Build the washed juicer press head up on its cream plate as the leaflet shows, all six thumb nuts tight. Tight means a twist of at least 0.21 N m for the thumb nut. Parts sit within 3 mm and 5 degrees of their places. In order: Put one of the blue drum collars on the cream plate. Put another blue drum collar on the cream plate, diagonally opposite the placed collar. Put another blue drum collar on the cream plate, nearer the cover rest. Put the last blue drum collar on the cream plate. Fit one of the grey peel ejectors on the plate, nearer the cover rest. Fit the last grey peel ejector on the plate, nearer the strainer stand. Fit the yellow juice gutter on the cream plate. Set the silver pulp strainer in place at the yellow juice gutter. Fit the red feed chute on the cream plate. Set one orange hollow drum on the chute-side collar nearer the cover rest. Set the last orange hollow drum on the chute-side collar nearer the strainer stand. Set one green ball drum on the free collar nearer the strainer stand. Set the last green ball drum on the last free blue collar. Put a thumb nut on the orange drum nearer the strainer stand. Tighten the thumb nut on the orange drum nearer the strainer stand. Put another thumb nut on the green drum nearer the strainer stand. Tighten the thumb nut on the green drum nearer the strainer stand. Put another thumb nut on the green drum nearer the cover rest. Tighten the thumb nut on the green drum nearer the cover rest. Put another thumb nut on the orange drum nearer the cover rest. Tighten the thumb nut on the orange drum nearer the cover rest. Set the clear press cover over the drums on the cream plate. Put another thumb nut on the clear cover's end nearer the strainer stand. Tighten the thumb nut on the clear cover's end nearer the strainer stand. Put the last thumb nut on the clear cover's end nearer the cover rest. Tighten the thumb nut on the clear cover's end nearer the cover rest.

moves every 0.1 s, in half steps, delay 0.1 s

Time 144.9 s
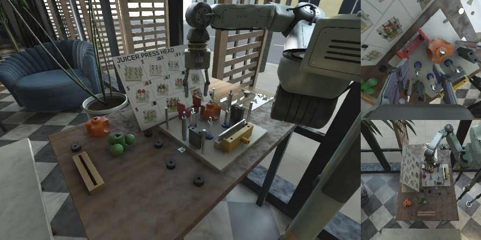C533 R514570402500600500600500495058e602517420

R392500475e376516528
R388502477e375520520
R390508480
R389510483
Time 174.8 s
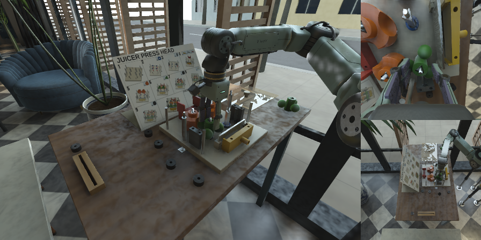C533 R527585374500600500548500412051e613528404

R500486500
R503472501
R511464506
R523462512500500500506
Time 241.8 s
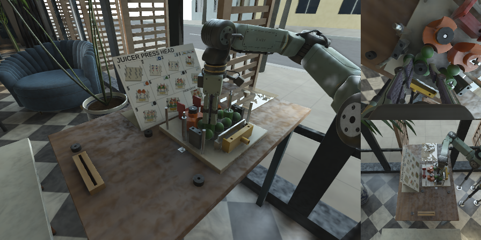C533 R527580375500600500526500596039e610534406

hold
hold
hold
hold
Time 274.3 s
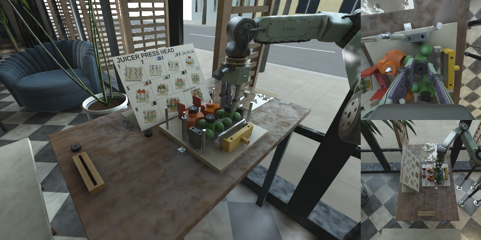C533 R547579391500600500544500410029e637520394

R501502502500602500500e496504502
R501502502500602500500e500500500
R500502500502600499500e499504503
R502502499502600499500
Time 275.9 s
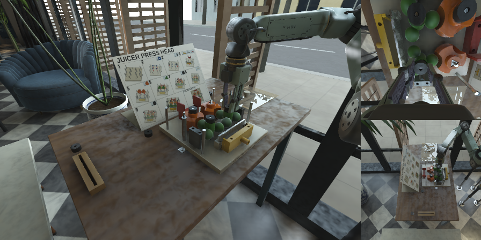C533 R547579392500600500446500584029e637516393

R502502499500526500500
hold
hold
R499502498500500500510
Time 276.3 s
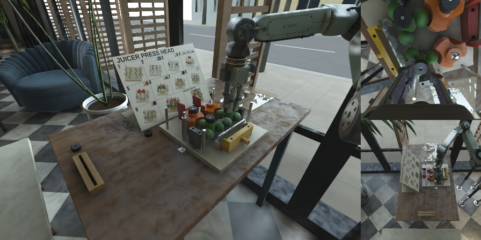C533 R547579392500600500461500592029e637514391

hold
R500500500500498500500
hold
R500500500500496500500
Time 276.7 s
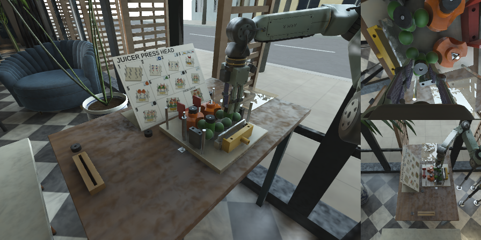C533 R547580392500600500461500592039e637514392

R500500500500484500500
R500500500500464500500
R500500500500432500500
R500500500500404500500e498544519
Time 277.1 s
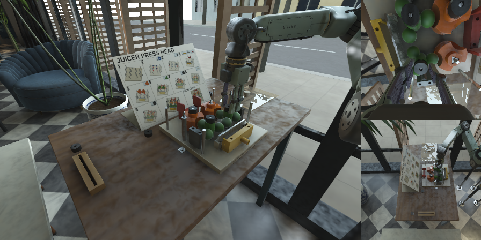C533 R547580392500600500444500583039e637515392

R500500500500392500500
R500500500500392500500
R499500498499392498500
R500502500499392498500e490546518
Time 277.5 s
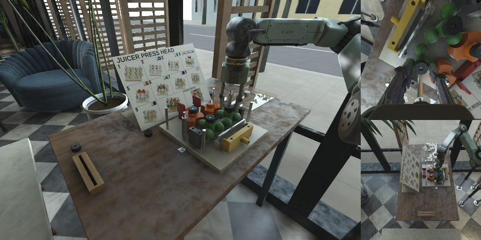C533 R547579391500600500401500516039e637525396

R500502500500390500500
R500500500500390500500e502512504
R500500500500390500500
R500500500500392500500e502498499
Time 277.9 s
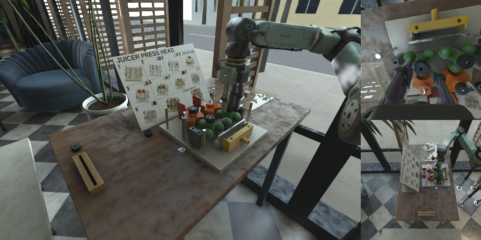C533 R547579392500600500421500439039e636532399

R500500500500388500500e499496498
R500500500500392500500e498502501
R500500500500390500500e497498499
R500500500500388500500
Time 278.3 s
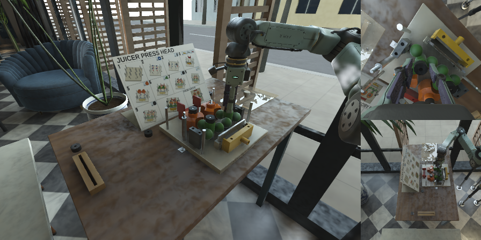C533 R547580391500600500491500400039e636532399

R500500500499388498500e502494499
R500500500499390498500e500496500
R500500500500392500500e504496498
R500500500498392501500e502500499
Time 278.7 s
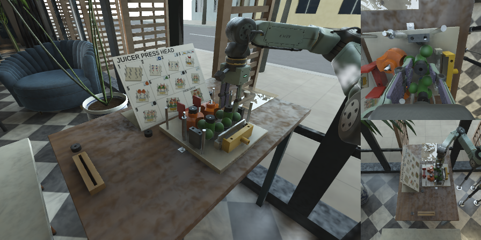C533 R547580391500600500568500427039e636532399

R500500500500390500500e498504501
R500500500500388500500e502498499
R500500500499390498500
R500500500499390498500e500494500
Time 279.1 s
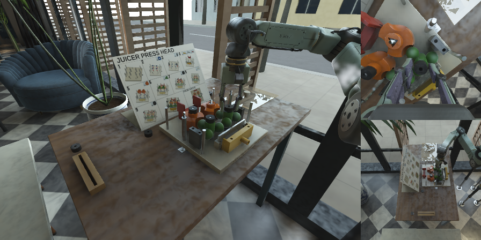C533 R547580392500600500600500500039e636532399

R500502500500390500500e497498499
R500500500500390500500e502498499
R500500500498390501500e497498499
R500500500500394500500
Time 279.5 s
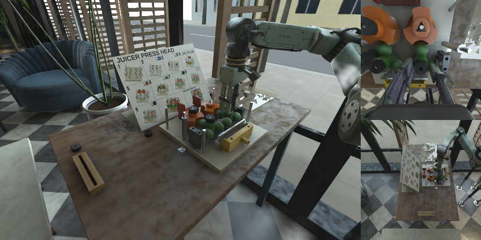C533 R547580391500600500567500574039e636533399

R500500500500422500500
R500500500500450500500
R500500500500476500500
R500500500500492500500
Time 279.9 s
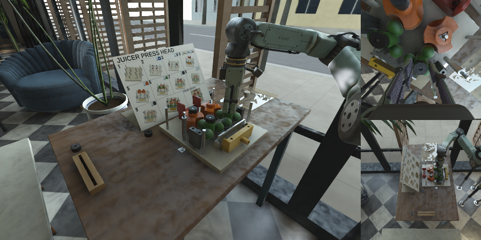C533 R547580391500600500521500598039e635536400

hold
R500500500500500500481
hold
hold
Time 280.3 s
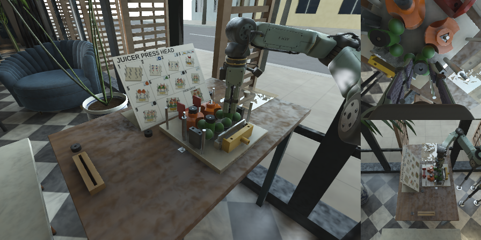C533 R547580391500600500520500598037e635536400

hold
hold
hold
R499500498500504500500
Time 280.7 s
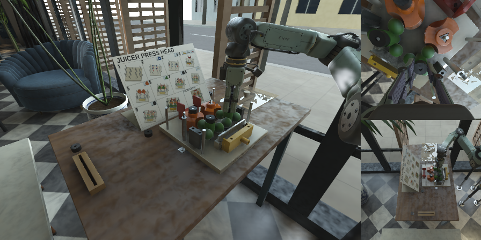C533 R547580392500600500520500598029e635536400

R499500498500518500500
R499500498500536500500
R499500498500564500500
R499500498500592500500e506462489
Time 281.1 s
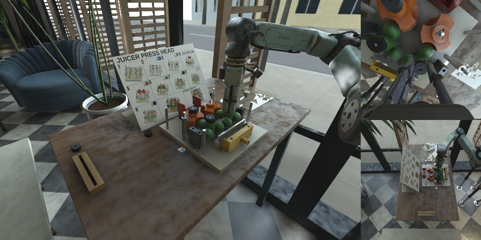C533 R547580392500600500539500592029e635535399

R499500498500602500500
R500500500500602500500
R500500500500604500500
R500500500500606500500
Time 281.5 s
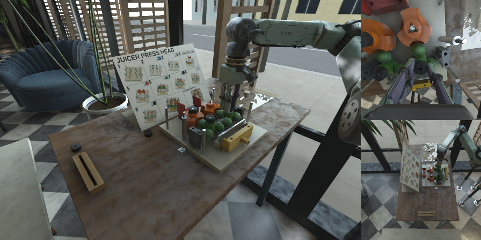C533 R547580391500600500592500540029e637527397

R498500501502604499500
R498500501502604499500e497482495
R500500500500604500500e499496498
R500500500500604500500e501504502
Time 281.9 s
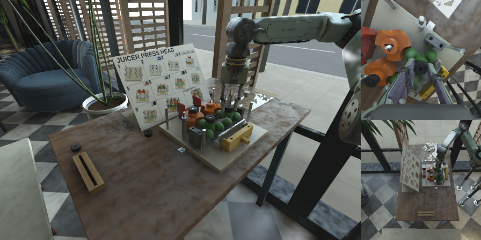C533 R547580391500600500593500464029e637520394

R501500502502606499500e500500500
R501500502502602499500e499506503
R501500502502604499500e500500500
R501500502502606499500e501504502
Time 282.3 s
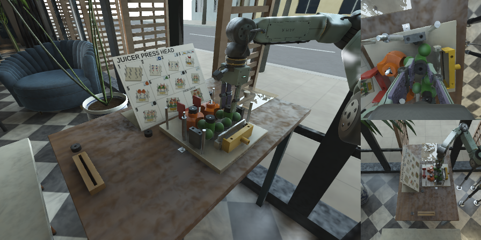C533 R547580391500600500541500409029e637521394

R501500502502606499500
R501498502502606499500e500498500
R503498501502604499500e500498500
R503498501502604499500e499504503
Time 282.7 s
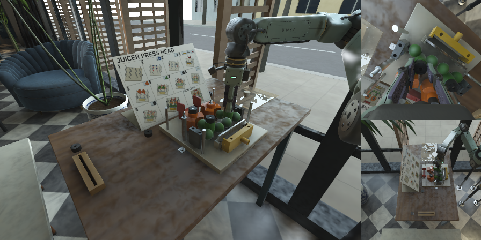C533 R546580391500600500463500407029e637521394

R503498501502604499500e499496498
R503498501502606499500e498504501
R503498501501606497500e499492498
R502498499499606498500e497494499
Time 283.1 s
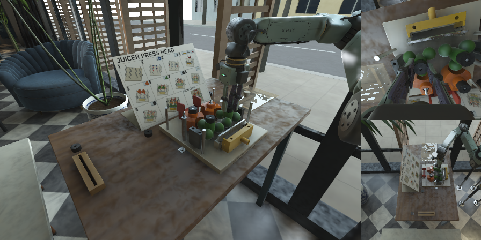C533 R546580392500600500409500459029e637521395

R502498499499606498500e499492498
R502498499501604497500e497502503
R502498499501604497500e496498502
R502498499500604500500
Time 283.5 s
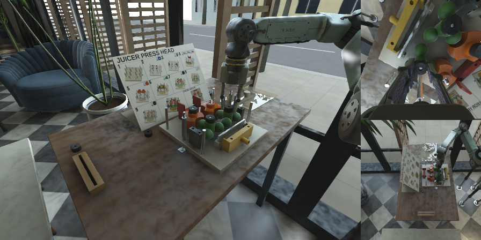C533 R546580392500600501407500537029e637520394

R502498499500602500500e501494497
R502498499500600500500e500500500
R501498497500578500500
R501498497500550500500
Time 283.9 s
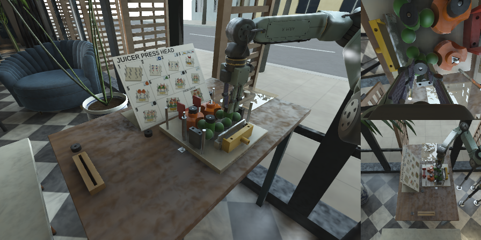C533 R547580392500600500457500590029e637519394

R501498497500524500500
hold
hold
R501498497500500500510
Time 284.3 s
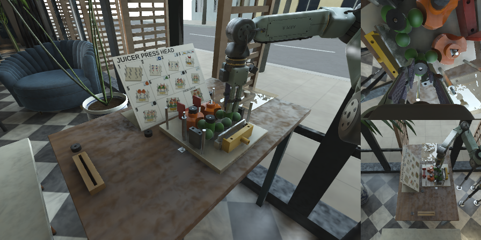C533 R547580392501600500472500596029e637516393

hold
R499498498500498500500
hold
R501500502500496500500
